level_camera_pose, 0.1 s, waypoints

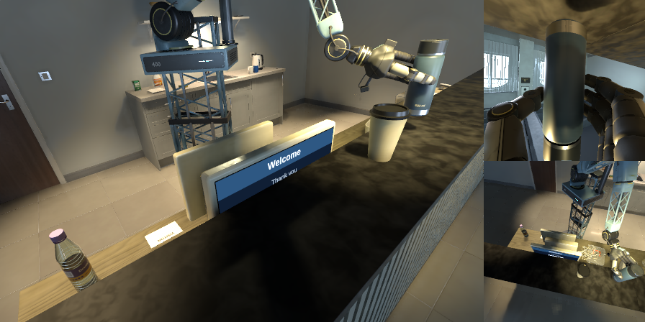R 554 163 771, 88 34 -35, 37 0 93, 63, tips 0 -44 175, 30 41 178, 0 42 178, -30 38 178. Camera 675, -3 48 88, 100 7 0
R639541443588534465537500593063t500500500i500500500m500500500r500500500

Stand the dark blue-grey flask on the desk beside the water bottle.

R638540443587534464538500592049t500525494i500487497m500484497r500489498
